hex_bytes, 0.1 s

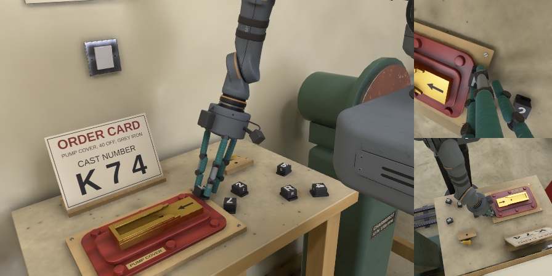R -25 423 710, -33 92 -21, -11 19 98, 33. Base. Camera 1318, -2 38 92, 100 6 0

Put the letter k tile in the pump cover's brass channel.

83A7E0767800800800D0C800800800
